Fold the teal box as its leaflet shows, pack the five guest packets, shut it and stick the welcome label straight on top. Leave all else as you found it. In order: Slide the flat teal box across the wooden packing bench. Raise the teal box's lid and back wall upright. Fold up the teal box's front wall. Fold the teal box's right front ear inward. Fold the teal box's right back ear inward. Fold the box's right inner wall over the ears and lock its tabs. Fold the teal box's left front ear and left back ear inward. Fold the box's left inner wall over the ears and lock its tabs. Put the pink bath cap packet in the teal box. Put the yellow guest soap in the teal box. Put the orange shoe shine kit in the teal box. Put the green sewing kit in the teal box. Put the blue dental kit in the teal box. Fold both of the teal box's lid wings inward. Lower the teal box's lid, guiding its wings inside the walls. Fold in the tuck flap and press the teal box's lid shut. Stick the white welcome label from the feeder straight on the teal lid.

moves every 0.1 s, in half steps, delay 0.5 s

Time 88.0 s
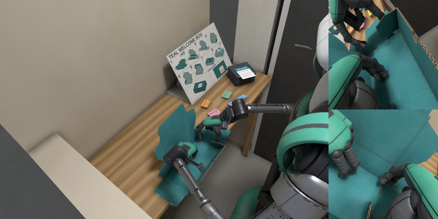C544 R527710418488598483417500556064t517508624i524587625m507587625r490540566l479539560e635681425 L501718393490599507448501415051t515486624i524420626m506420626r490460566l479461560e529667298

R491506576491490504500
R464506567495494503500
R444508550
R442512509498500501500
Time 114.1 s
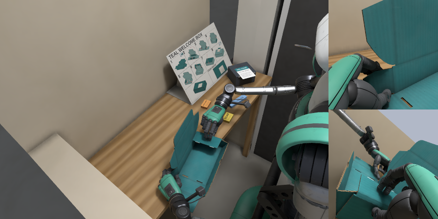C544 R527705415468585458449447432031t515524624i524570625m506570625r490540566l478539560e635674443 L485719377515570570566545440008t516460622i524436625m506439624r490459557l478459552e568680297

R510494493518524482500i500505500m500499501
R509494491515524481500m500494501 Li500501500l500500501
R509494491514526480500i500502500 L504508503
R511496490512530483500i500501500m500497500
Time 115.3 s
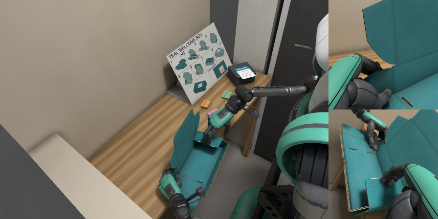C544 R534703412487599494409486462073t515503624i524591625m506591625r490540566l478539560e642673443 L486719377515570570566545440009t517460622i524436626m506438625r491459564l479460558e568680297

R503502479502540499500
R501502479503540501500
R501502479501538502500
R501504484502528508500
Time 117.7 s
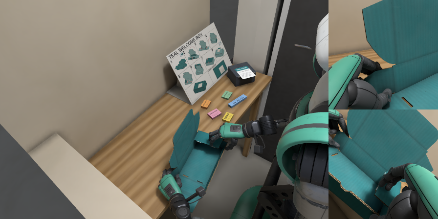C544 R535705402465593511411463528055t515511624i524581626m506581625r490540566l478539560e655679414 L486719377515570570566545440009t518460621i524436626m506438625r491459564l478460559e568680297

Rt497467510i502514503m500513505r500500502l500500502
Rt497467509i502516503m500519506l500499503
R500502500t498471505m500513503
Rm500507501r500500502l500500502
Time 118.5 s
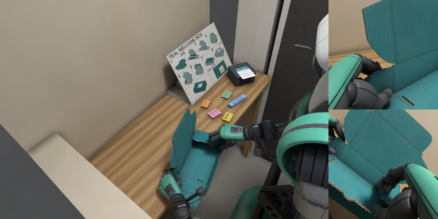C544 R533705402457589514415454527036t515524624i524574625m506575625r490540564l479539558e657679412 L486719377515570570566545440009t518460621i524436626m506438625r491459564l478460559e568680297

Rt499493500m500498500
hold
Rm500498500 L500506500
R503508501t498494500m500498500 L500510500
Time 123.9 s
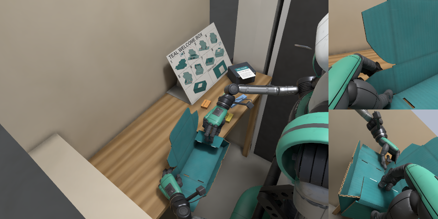C544 R530705414478594475438467428044t515518625i524576625m506579625r490540566l478539559e636674442 L486719377515570570567545441011t519462622i524437626m506438625r490459564l478460559e568681297

R493502504t500510498i499494499m500496500r500500497l501501497 L485504519500508500500
R494504505t500502500i500497500m500500502 L484506521500510500500
R494504505t500499501i500498500m500502502r500500497 L485506523498510501500
R494504505t499500500i500498500m500501501r500501497l500500498 L485506523498510501500
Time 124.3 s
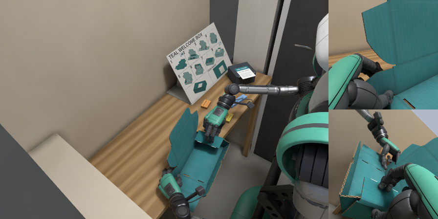C544 R531705414479595475438467428035t515524624i523572625m506575624r490540565l479539558e636674442 L485719378516569570566545440012t519464623i524437626m506438625r490459564l478460559e567681297

R492506506t499499501i500498500r500501498l499501499 L485506523500510500500
R492506506t499499500i500499500r500501500 L484506526500510500500
R494506505500502500500t499498501m500501501r500501502l500500502 L485506523500510500500
R495506504 L486506522499510503500
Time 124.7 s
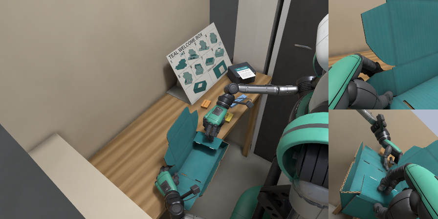C544 R530705414479594475438467428022t516531623i523568625m506569624r490540561l479540554e636674443 L482719381521569569562545436013t518465623i524437626m506438625r490459564l478460559e559680300

R495506504r500500503l501499503 L487506520501508502500
R495506504t500493500i500505500m500503500 L489506519500506500500
R495506504i500506500r500499502l500499502 L493506512500504500500
Rr500499502
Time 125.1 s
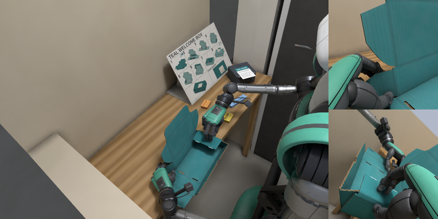C544 R529704415479594475438467428025t516529624i524568625m506570624r490541559l478541553e635674443 L480719385525569567558545432014t518466623i524437626m506438625r490459564l478460559e553680304

Rt500496500m500502501r500499503l500499502
Rm500502501l500500502 L499506503
Rm499503502
Rr499500501l500500501 L497502504t497502501
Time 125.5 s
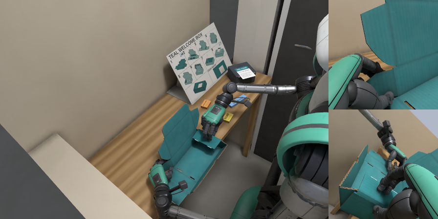C544 R528705416478594475438467429028t515527624i524569625m506571625r490541562l479540556e634674443 L478719388529569566554545429014t518466623i524437626m506438625r490459564l478460559e549679306

L493490499495498498500t499501500
L487474495489496496500t500501500i500499500
Rm500501501 L480462492487494495500i500498500m500498500
L482458491486494498500t501501500i500497500m500497500
L482458491486494498500t500505500i500495500m500494500
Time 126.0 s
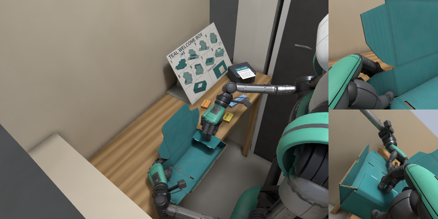C544 R528705417478594475438467429039t515520624i524574625m507573624r491540565l479539559e634674443 L477719388529569566553545429014t519466623i524437626m506438625r490459564l478460559e548679307

L485460487487494497500t498506501r500500501
Rm501500501 L494468474487490497500i500498500l500500501
L511476459485486501500t498503501
L541482453483486506500
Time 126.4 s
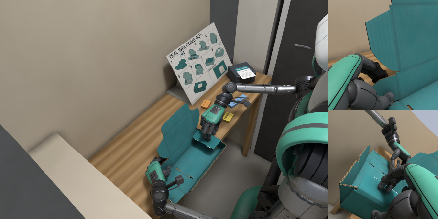C544 R528705417478594475438467429040t515520624i524574625m506575625r490540566l478539559e634674443 L475715387529573562556540427016t518467623i524436626m506438625r490459564l478460559e547678304

L571484458479490512500t499501500
L594484469477494516500t499501500
R501504497501500497500 L602484481475496517500r500500501
L607488490474492515500
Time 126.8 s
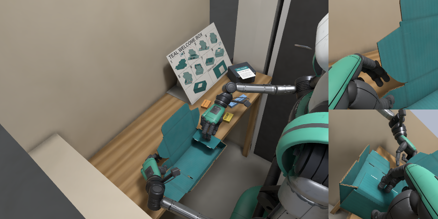C544 R528705417478594475438467429040t515520624i524574625m506575626r490540566l478539559e634674443 L473707383527579556561531427026t517473624i524432626m506432625r490459565l478460559e547676296

L610496497475488512500e598498485
Rm499500500 L611502503477484511500e615500508
L608506507478480511500
L596504509482480509500e609488522
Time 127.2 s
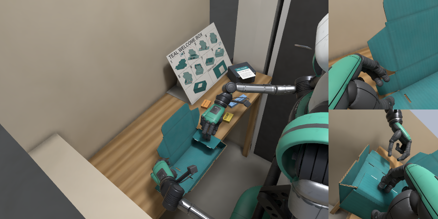C544 R528705417478594475438467429040t515520624i524574625m507575626r490540566l478539559e634674443 L484704375517587547564527428028t516474624i524432626m506432625r490459565l478460560e557675285

L577506507486484507500e575484508
Rm501499500 L545504505491492504500e535488498
Rm501499500 Le510496497
hold
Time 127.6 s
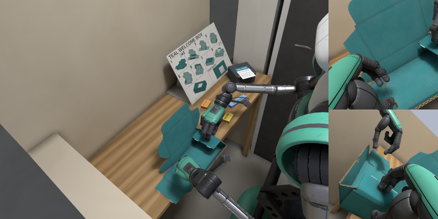C544 R528705417478594475438467429040t515520624i524574625m506575626r490540566l478539559e634674443 L505703374505595532567521429028t515474624i524432626m506432625r490459566l478460560e577674281

hold
hold
L494514505t500499500i500502500m500501500
L489528510t500490498i499506499m500504499r500500499l501500499
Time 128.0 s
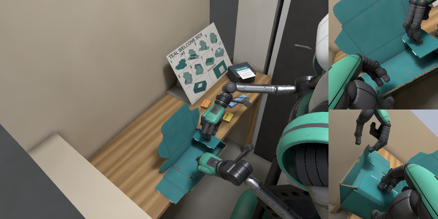C544 R528705417478594475438467429040t515520624i524574625m506575625r490540566l478539559e634674443 L521704374496597522574518435028t515474624i524432626m506432625r490459566l478460560e594671283

L486536512t500498500i500503500m500501500r499500500l501501500
L486536512t500494498i499504499m500502499
L484536512t502483495i499509498m500508498r500500498l500500498
L486534512t500499500i500501500m500500501r500501500l500499500
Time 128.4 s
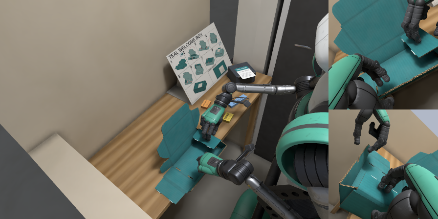C544 R528705417478594475438467429040t515520624i524574625m506575625r490540566l478539559e634674443 L521704375496597522574518435028t515474624i524432626m506432625r490459566l478460560e594671283

L491522509t501492498i500505499m500504499r500500498l500500499
L497508504t499511503i501494501m500497501r500500501l500500501
Lm500499501
Lt499509502
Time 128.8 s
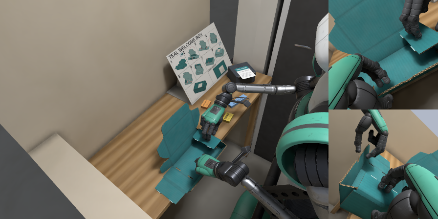C544 R528705417478594475438467429040t515520624i524574625m506574625r490540566l478539559e634674443 L519710377496597522574517435020t515470624i524436625m506434624r490460566l479461560e592673285

Lm500499501
Lt500496500i500504500m500505500
R502502499 L498500501499502498500i500504500
R502500499 L496498502496502497500m500505500
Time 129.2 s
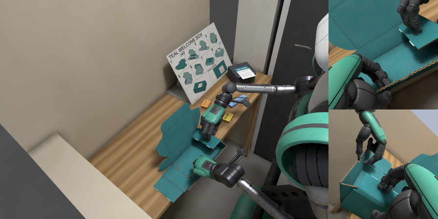C544 R528705417478594475438467429040t515520624i524574625m506574625r490540566l478539559e634674443 L517715378496597522574517435008t516462622i523441624m506438624r490460565l479461559e590674286

Rm501499501 L495498503496502497500t500497500i500504500m500505500
R499500498 L497498504498502496500t500497500i500504500m500505500
R499498498 L497498504498504496500i500504500m500505500
L496498502496504497500t500497500i500504500m500505500
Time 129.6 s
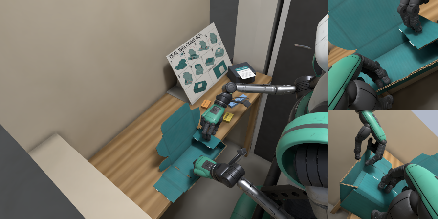C544 R528705417478594475438467429040t515520624i524574625m506574625r490540566l478539559e634674443 L517715378496597522574518435019t515470624i524436625m506437625r490460566l479461559e590674286

L496498502496502495500t500497500i500504500m500505499
Rm499500500 L497498504491502491500t500501500i500504500m500501499
L495498504487502486500i500505500
L494498505483504484500t501490497i499503499m499506498r500500499
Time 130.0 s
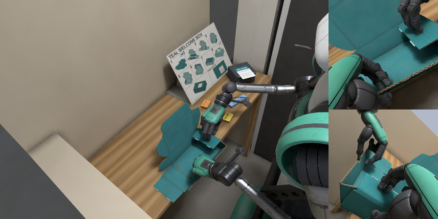C544 R528705417478595476437467429040t515520624i524574625m507574626r490540566l478539559e634674443 L516715379499598520573515433008t515465624i524441625m506444625r490460566l479461559e588675287

L492498506482504482500t502478492i497507496m499510495r500500497l500500497
L491498509481504480500t503470487i496511494m499514493l501500497
Rm500501499 L491498509481504480500t503474488m499514492r500500497
L493498508481504480500t503476489r500500497l501499498
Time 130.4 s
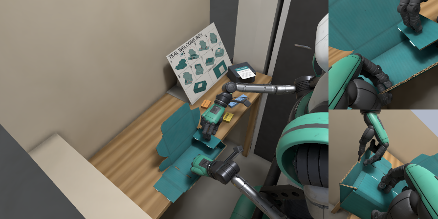C544 R528704416479595476437468429039t515520624i524574625m507574626r490540566l478539559e634674443 L516714379503599517572510432004t515465625i524446625m506447626r490460566l479461559e584676288

L493500508482504482500l501499498
L492498506483504484500r500500497l500500498
L494498505488502488500t502476489r500500497l500500498
Rm500500501 L495498504492502493500
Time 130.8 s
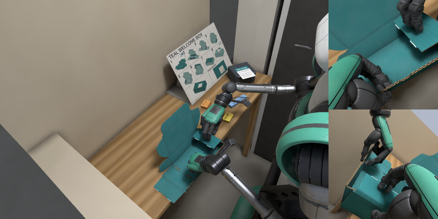C544 R528704416479595476438468429039t515520624i524574625m506574626r490540566l478539559e634674443 L515714380514599505571493430000t515461623i523448625m506447625r490460563l479461557e576680294

Lr500499497l500499498
Rm500499501 L498500501499500498500
L500500500
Lr499499499l500499499
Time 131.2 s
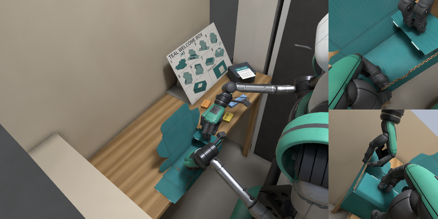C544 R528704416479595476438468429040t515520624i524574625m506575625r490540566l478539559e634674443 L514714381527596493567476430000t516461623i522448625m507448625r490460561l479460555e566682302

R500502500t500502500i500498500m500496500
R499504498503500496500t500505500i500496500m500494499
R497508495508502494500 Lt501476489m497514492r500498499
R496510493509502491500i500499500m500498499
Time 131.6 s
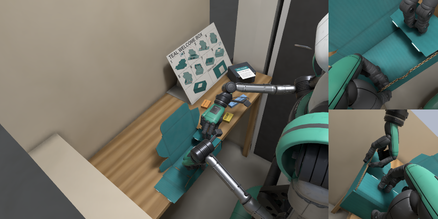C544 R528704416479595476437468429040t515520624i524574625m506575625r490540566l478539559e634674443 L513714381530595489566471430000t516461623i522448625m507448625r490459557l479459552e564682304

R496512493511502490500t501511498i499495500m500494499r500501498l501501499
R497514495515500486500t502519495i499492498m500491497r500500497l501500497
R496516495519500484500t501511497i500495499m500493498
R497516495517500485500t501507499m500494499r500500497l500500497
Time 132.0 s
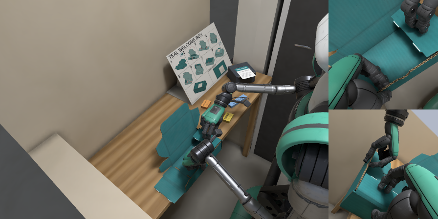C544 R528705416480595477437469429034t515522624i524571625m506572625r490540566l478539559e633674443 L513714381530595489566472430000t516461623i522448625m507448625r490458556l478458551e564682304

R497514495512500488500t501506499i500499500r500500497
R497510495507498492500t501507499i500498500l501501498 Li499510495m496515491
R498506496t501506499i500499500r500501497l501501498
Rt500503500i500501501m500501501l501501498
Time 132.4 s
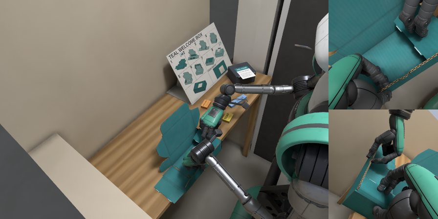C544 R527707416487598486434481427023t515529623i523566624m506568624r490540564l479539557e629673444 L513714381530595489566472430000t516462623i522448624m509448625r490457556l478458551e564682304

Rt500501500i500502501m500502501r500501498l500501498 Li498509496m499514492
Rt499500500r500501499
Rt500499500i500502500m500502501r500501501l500500501 Lt503476489m500513493
Rr500500502l500499502 Lm501512494
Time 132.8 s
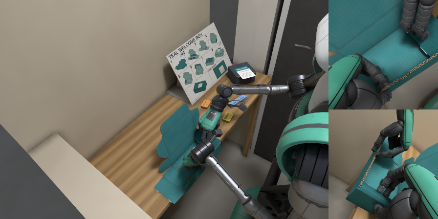C544 R527709416494600493433491426020t515530623i523565624m506564624r490540561l479540555e627673445 L513714381530595489566472430000t515462623i522448624m508448625r490457556l478458551e564682304

Rt500499500r500500503l500499503
Rr500499503
R500502500502500499500t501507499i500498500m500497499l501499502
R501506502506500499500t501506499
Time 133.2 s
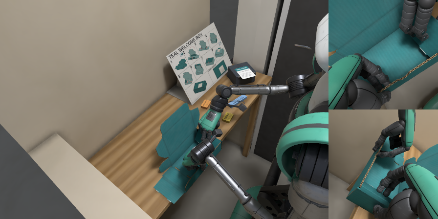C544 R527709415495600494434492426023t515528624i523566625m506566625r490541559l479541553e626673445 L513714381530595490566472430000t514461623i523448624m503449625r490457556l478458551e564682304

R503510501509500500500
R504512503509500500500t501505499i500497499m500496499
R504514503508502498500t500506499l500501500
R504516505507502496500r500501499
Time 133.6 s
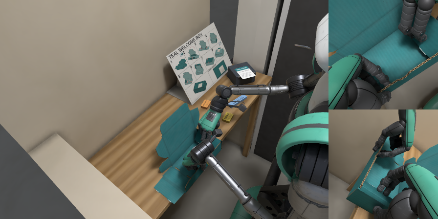C544 R527709415495600494434492426026t515527624i523567625m506568625r490541562l478540555e626673445 L513714381530595490566472430000t514462623i523448624m501449625r490457556l478458551e564682304

R505518506507500496500l500501499 Lt502476489
R506522508t501506499
R506524508505500496500t501505499m499496500
R506526508
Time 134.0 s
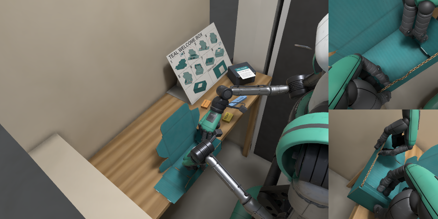C544 R527710416494600499434495425022t515529623i523566625m507567624r490540563l479539557e626673445 L513714381530595490566472430000t514462623i523448624m501449625r490457556l478458551e564682304

R506526508 Lt501476490i498510496m503513493
R506528508t501503499i500498500
R508530507
hold
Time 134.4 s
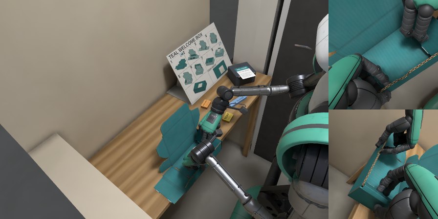C544 R527711416495600502434498425022t515530623i524566624m507567624r490541562l479540556e626673445 L513714381530595490566472430000t514462623i523448624m501449625r490457556l478458551e564682304

R508526507505500496500
Lt499475489i497509496
hold
Ri500498500m500496499r500500501l500500501 Lt499479491i498507497m496511494
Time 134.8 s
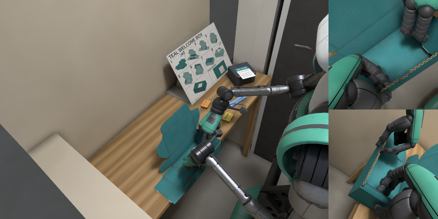C544 R527711416495600502433498425023t515529623i524566624m506568625r490541562l479540556e626673445 L513714381530595490566472430000t516462624i524448624m509449625r490457556l478458551e564682304

R505520506500500496500t500501500i500499500m500499500r500500501 Lt500492497i499503499m498504498
R504512505498500496500t500499500i500501500m500501500r500500499l500500499 Lt501501500i501500500m501500500
R501506502498500496500i500499500m500500501r500500499l500500499 L500498500504498505500t501502500i500499500m503498500
R500500500498500496500i500499500m500499500 L504498498510496511500t500502500i500498500m502498500
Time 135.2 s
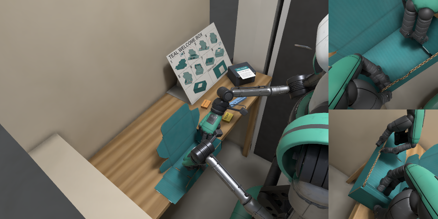C544 R527712415494600502433498425024t515528623i524566624m506568625r490541562l479540556e627673445 L513714381530595490566472430000t516462624i524448624m509449625r490457556l478458551e564682304

R499496498497500499500t500501500i500499500m500499500 L508496494518494518500t500501500i500497500m501497500
L509492491521492521500t500504500i500494500m501494500r500501501l500500501
Rt500503500 L509470487520492519500t500510500i500489501m500486500r500502504l501502503
R500500500t500504499 L504448485520494514500t499515500i500484501m500483500r500501503l500501503
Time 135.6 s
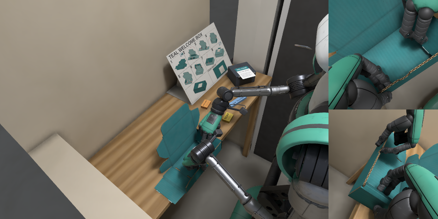C544 R528712416494600501433497425026t515527624i524568624m506569625r490541562l478540556e627673445 L513714381530595490566472430002t516464624i524448625m508448625r490457556l478458551e564682304

Ri500498500 L488436479522496509500t499513500i500485501m499485500r500502506l501502505
Rt500504499 L467442474521496503500t500507500m498491500r500501504
Rt500504499 L434464470521498492500t500502500m497496500l500500503
Rt500505499 L407488470522500480500r500500502l500500502
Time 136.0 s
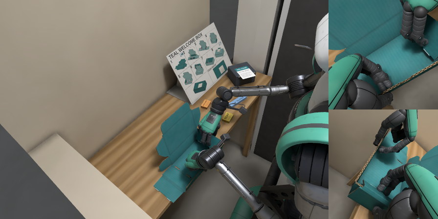C544 R527711415495600499433496426028t515526624i524568624m506569625r490541561l478540555e626673445 L514713380518598502571489431010t516467624i524443625m509443625r490457556l478458552e571681298

L391500469522500476500i499499500r500500502l500500502
L389502470522498476500r500500502
Rt500505499i499497499 L402500472521498479500r500500502
L420500477518500482500
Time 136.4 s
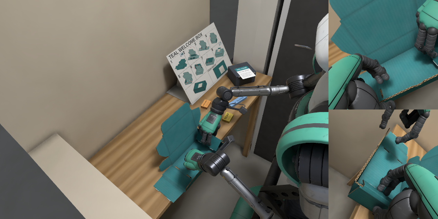C544 R527711416495600499433496426027t515526624i524568625m506569625r490541561l478540555e626673445 L510701377513598517574502433040t515481624i524427626m508426625r490460562l479461557e576679291

Rt500506499 L450500484511500490500
hold
Ri500497499
Rt500506498
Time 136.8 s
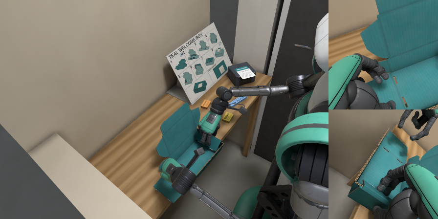C544 R527711415495600499433496426027t515527624i524568625m506569625r490541561l478540555e626673445 L489700371528591532574500433041t515481624i523426626m506426625r490460565l478461559e562679292

Ri500496499
hold
hold
Rm500498499
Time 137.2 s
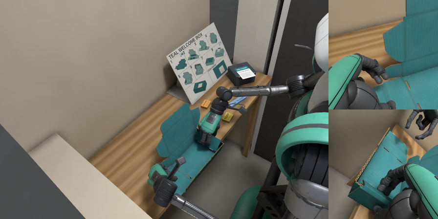C544 R527711415495600500433496426026t515527624i523568624m506569625r490541561l478540555e626673445 L481700369533587537574500433041t515481624i523426626m506426625r490460566l478461559e554678294

R502498499
Rt500506499i500495500
hold
R500500500i500495499
Rm500499500
Ri499495498 Lt498512500i498493500m498503501
